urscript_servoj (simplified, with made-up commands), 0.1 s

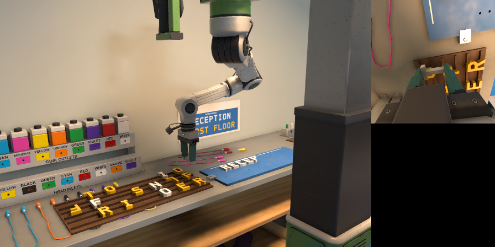R joints 61 71 -125 125 -126 75 -16, 571 24 938, 0 0 -100, -100 -2 0, 49. Torso joints 605. Base. Camera -553 778 1406, 81 -54 -23, -56 -83 -2
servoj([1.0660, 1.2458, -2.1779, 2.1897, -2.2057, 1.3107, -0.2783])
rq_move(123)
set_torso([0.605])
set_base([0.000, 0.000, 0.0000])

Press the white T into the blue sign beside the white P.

servoj([1.2178, 1.3594, -2.2395, 2.1862, -2.1668, 1.1875, -0.4280])
rq_move(150)
set_torso([0.604])
set_base([0.000, 0.000, -0.0001])
